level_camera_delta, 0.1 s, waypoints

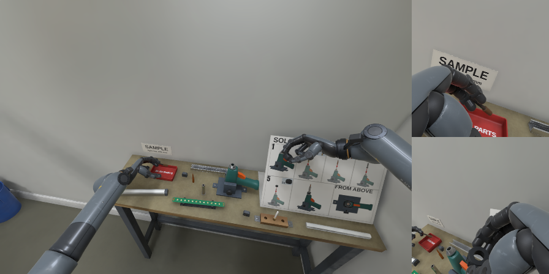R 286 445 444, -80 58 -15, -19 0 98, 23, tips 17 27 123, 25 67 124, 6 66 124, -14 43 56. L -219 633 548, 77 57 27, 29 5 -95, 54, tips 17 -12 123, 27 -81 124, 6 -82 125, -13 -40 67. Base. Camera 708, 0 63 78, 100 0 0

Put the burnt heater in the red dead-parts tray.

R499500501500500500486t500514496i499493498m500492497r500500500 L507532495500500500499t500500500i500500500r500500500 B500500500
